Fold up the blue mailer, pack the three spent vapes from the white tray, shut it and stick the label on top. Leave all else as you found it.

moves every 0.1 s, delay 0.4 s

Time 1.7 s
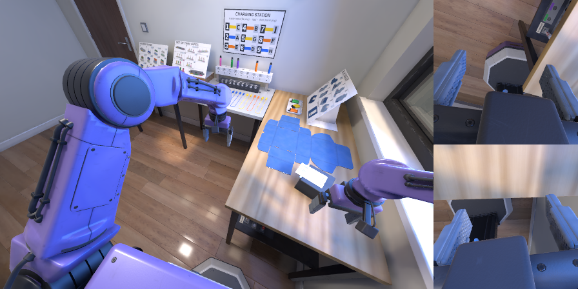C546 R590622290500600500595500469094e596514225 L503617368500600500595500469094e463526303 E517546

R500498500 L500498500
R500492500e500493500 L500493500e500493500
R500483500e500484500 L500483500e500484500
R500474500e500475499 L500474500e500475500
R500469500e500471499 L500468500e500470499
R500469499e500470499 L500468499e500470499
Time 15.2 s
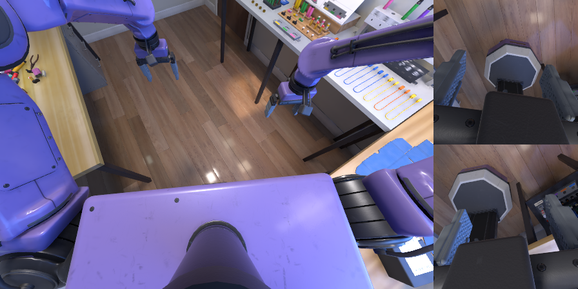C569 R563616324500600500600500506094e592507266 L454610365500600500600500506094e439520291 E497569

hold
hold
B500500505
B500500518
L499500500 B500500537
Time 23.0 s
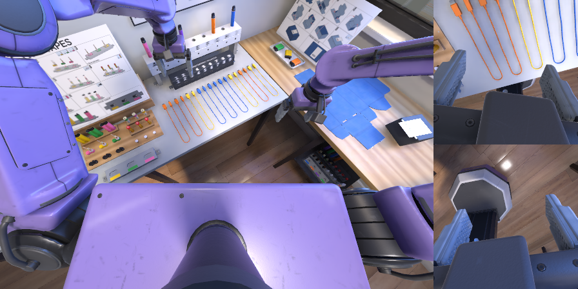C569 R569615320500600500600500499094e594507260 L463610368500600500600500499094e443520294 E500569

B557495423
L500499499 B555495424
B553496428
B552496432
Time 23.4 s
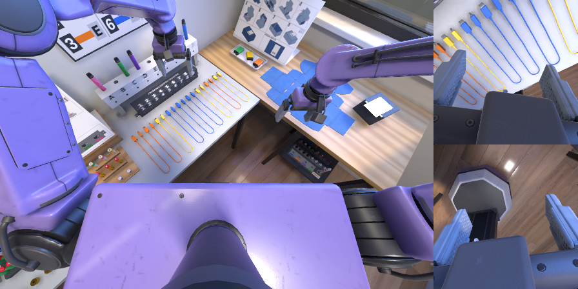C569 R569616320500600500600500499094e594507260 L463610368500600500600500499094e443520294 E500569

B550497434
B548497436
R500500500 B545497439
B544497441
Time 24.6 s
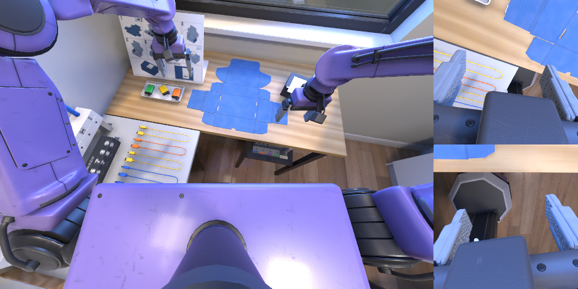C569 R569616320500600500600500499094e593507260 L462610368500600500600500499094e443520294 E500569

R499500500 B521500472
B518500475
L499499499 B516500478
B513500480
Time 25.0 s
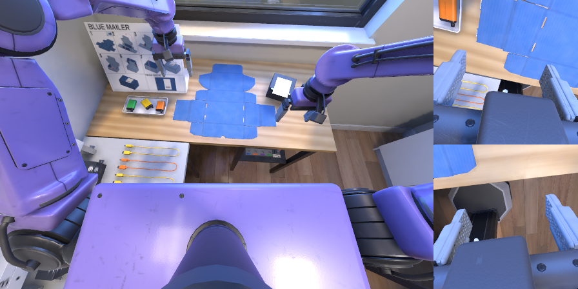C569 R569616320500600500600500499094e593507260 L462610368500600500600500499094e443520294 E500569

B511500485
L499500499 B508500488
R499499499 B505500492
hold
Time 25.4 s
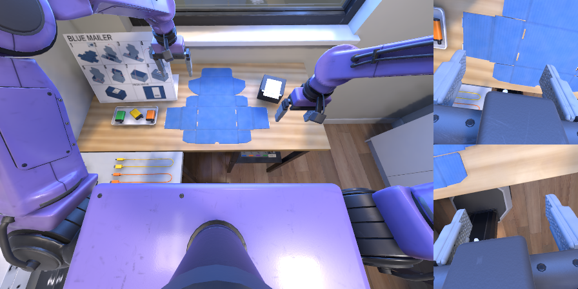C569 R569616320500600500600500499094e593507260 L462610368500600500600500499094e443520294 E500569

R499499499
hold
hold
hold
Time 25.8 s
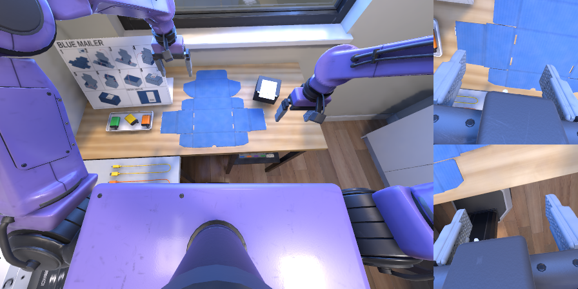C569 R569616320500600500600500499094e593507260 L462610368500600500600500499094e443520294 E500569

hold
hold
hold
E501497
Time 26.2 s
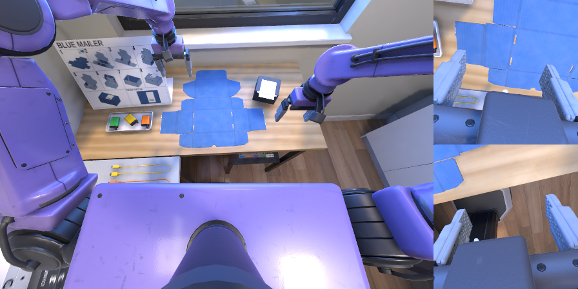C569 R569615320500600500600500499094e593507261 L462610368500600500600500499094e443520295 E500569

E505480
E512454
E518431
E520426
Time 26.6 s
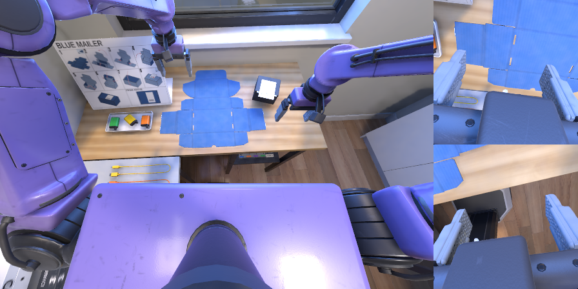C569 R568616320500600500600500499094e593507260 L462610368500600500600500499094e443520294 E500569

E515444
hold
hold
hold
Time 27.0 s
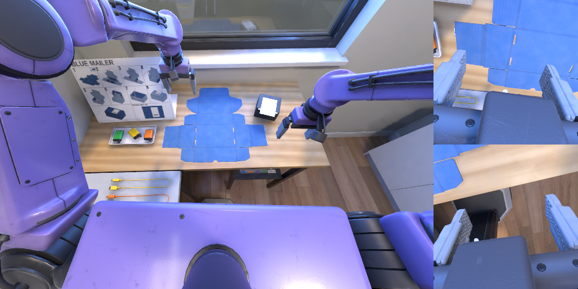C561 R571618316500600500600500496094e594509255 L467612367500600500600500496094e445522294 E502561

hold
hold
hold
hold
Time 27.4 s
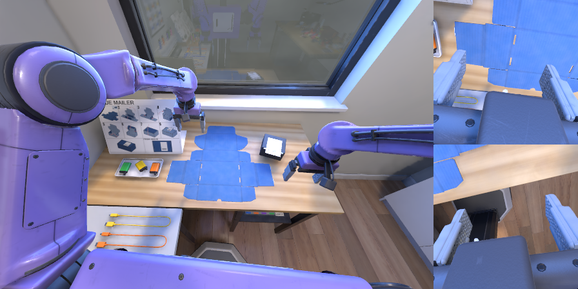C550 R575621309500600500600500491094e595512247 L473615366500600500600500491094e448525294 E505550

L500504497499500500500
L499515488495500500500e493505506
L498532474489501501500e485512512
L497549457483503502500e474520520
L497562441479505502500e464530525
L498569426476507502500e454540528
L499568417476508502500e446550528
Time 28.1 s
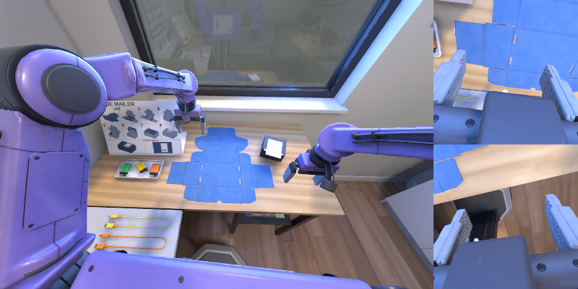C550 R576621309500600500600500491094e595512247 L474616365500600499600500491094e448525294 E505550

L499561414479510501500e439559524
L499551420485510499500e433566517
L498540432493508497500e430571507
L496530449501505496500e428572495
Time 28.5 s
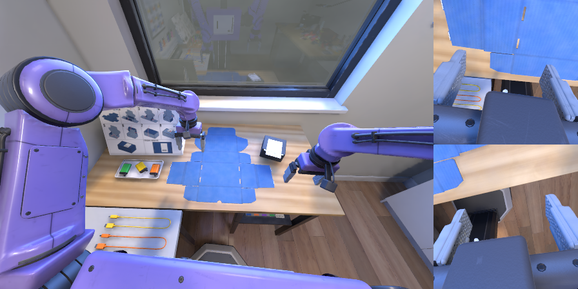C550 R576621309500600500600500491094e595512247 L473633349497598479599500487094e438533301 E505550

L491521468509500496500e431569484
L486513486516495496500e433562473
L480506500521490497500e439552466
L475501510523487498500e448543461
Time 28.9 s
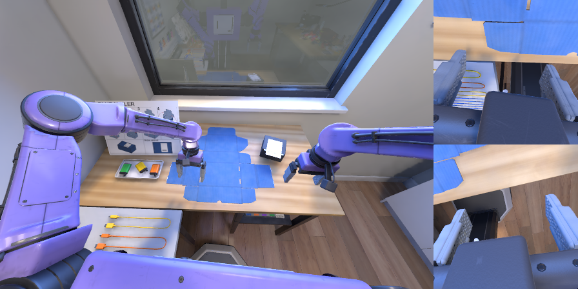C550 R576621309500600500600500491094e595512247 L472651324494592461597497477094e419552308 E505550

L472497516523486500500e457534462
L473495517520486501500e466524466
L477494515516489502500e475515473
L484496510511492501500
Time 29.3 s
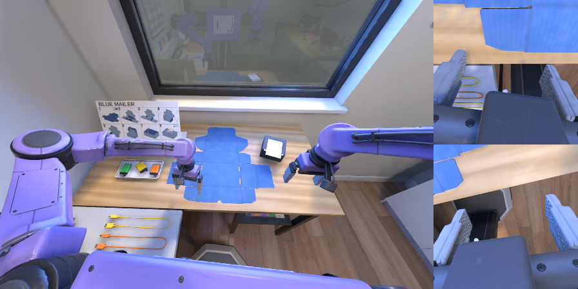C550 R576621309500600500600500491094e595512247 L469657316498596473597495478094e398572302 E505550

L491498506506496501500
hold
hold
hold
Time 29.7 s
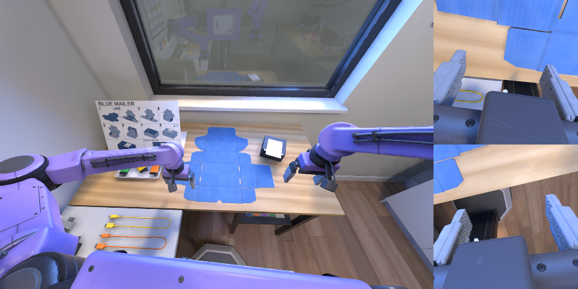C550 R576621309500600500600500491094e595512247 L461655321501600495600499492094e386581291 E505550

hold
R499501499499499500500
R496504498498498500500e502503506
R491509497496496499500e504507512
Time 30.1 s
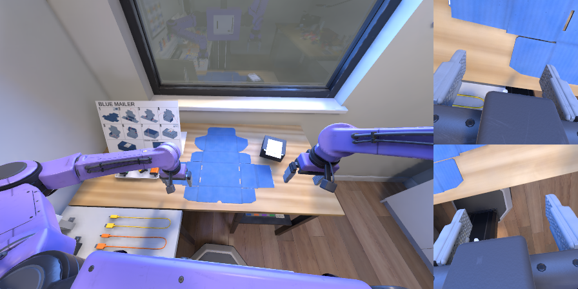C550 R576621309500600500600500491094e595512247 L459655322500600500600500495094e384582289 E505550

R485515496495493499500e507511519
R480520494493491499500e510516527
R475524492491489499500e513521533
R471527491491487499500e516527538
R468529491491486500500e518534540
R466530492492486501500e519541541
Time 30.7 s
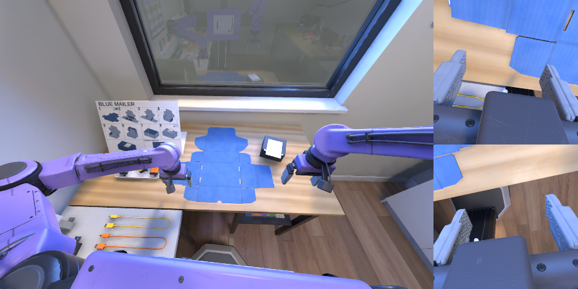C550 R573623308501600497600499494094e596514250 L459655322500600500600500495094e384582289 E505550

R464530493494487502500e521548540
R464529495496488502500e522554538
R464526499498491503500e523559533
R467524503501494504500e522562527
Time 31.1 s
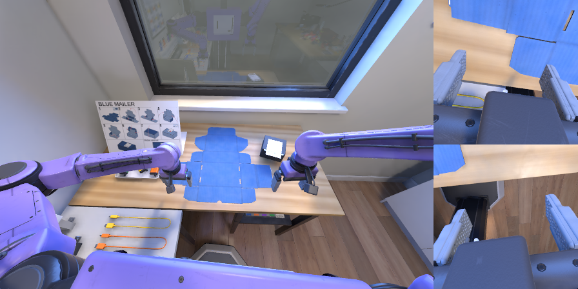C550 R565631306503599488600498507094e600521261 L459655322500600500600500495094e384582289 E505550

R471522507503497504500e522565521
R477520511505501504500e523565513
R484518515506505504500e521564507
R491516518507508503500e520560500
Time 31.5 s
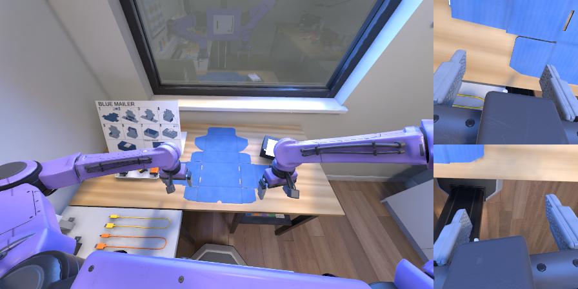C550 R554640304504598482598500521094e606536274 L459655322500600500600500495094e384582289 E505550

R498515520508511502500e518556495
R505515521508512501500e516551491
R511514520508514500500e515544488
R515513518507514499500e512537486
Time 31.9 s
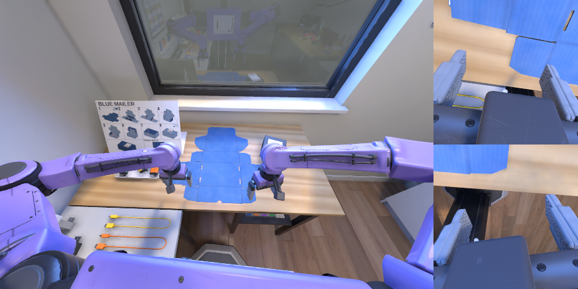C550 R546647307500599485597503522094e612556279 L459655322500600500600500495094e384581289 E505550

R516511515506513498500e510531487
R516508512505511498500e508524488 L500499500
R513507509504508498500e506519490
R510504506
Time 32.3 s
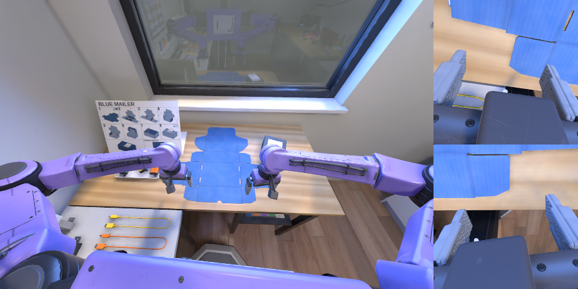C550 R546651313498600493599503511094e617572278 L459655322500600500600500495094e384582289 E505550

R506502504502503499500
R502501502
hold
hold
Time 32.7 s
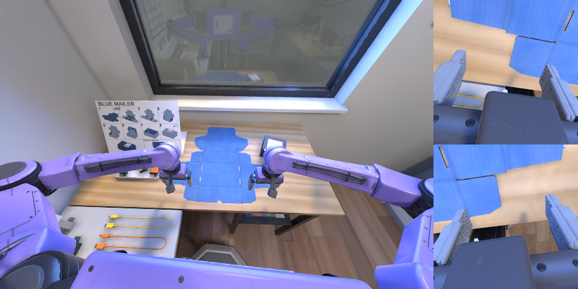C550 R551654317499600499600501498094e620580274 L459655322500600500600500495094e384581289 E505550

hold
hold
R499507498500500500460 L500507498500500500460
R498514497499500500460 L500514497500500500460
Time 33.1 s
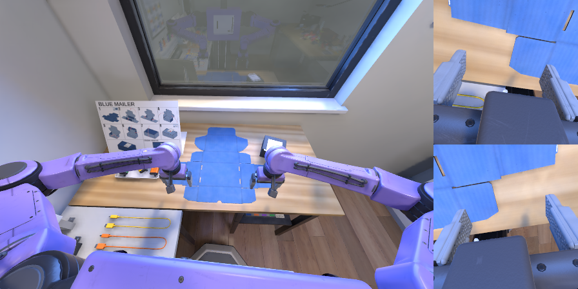C550 R552655318500600500600500495094e621582273 L459655322500600500600500495094e384582289 E505550

R498521496499500500460 L500521496500500500460
R497523497500500500460 L500523496500500500460
R497524496500500500460e497513501 L500524497500500500460
R497525496500500500460 L500524496500500500479
R497524496500500500485 L500524496
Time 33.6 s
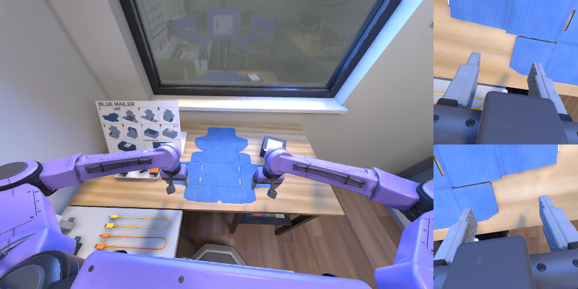C550 R552657318500600500600500495064e621583273 L459657322500600500600500495054e384582289 E505550

R497524496 L500524496e502512500
R498520497 L500520498
R499517498 L500517499
R500513499 L500513499
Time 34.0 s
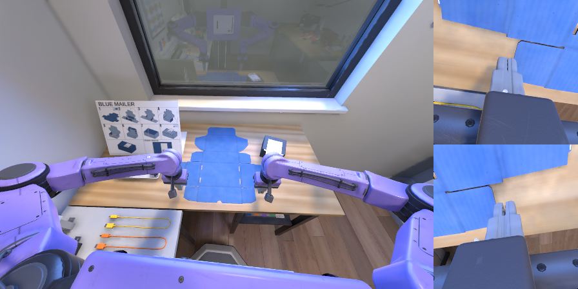C550 R551664317500600500600500495001e620586274 L459664321500600500600500495000e385585289 E505550

R500512500 L500512499
R500509500
L500508499500500500500
hold
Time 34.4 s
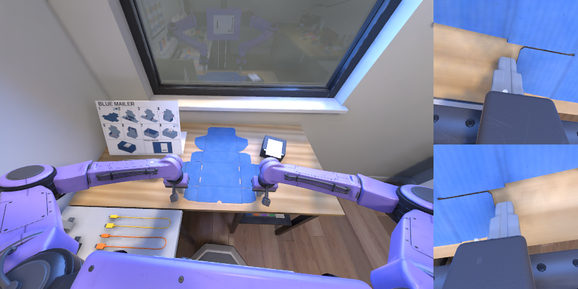C550 R550670316500600500600500495000e618589274 L459670320500600500600500495000e386587289 E505550

hold
hold
R498506500 L502506499
R497504499 L503504499
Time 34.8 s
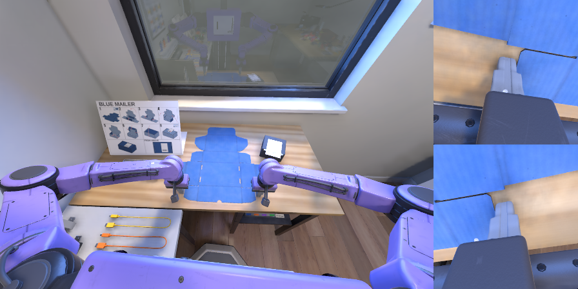C550 R551672317500600500600500496000e618590276 L459672321500600501600500495000e386588291 E505550

R495502499 L505502499
R493499499 L506499498
R492494499 L507494498
R494488499 L506488499
R493480500 L507480499
R490474500e500492502 L511474499
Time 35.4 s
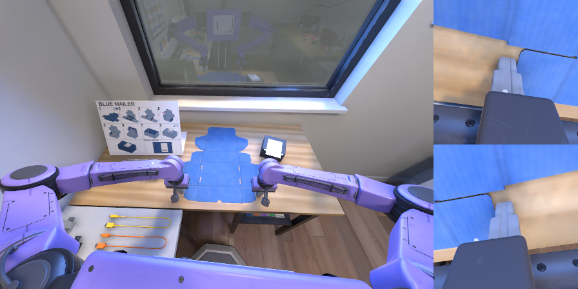C550 R551672316501600500600499495000e618589276 L459672321499600500600501495000e386588290 E505550

R485471500 L515472499e504492506
R479472500 L520472499e507492509
R475475501 L525475499e511496512
R472480501 L528480499
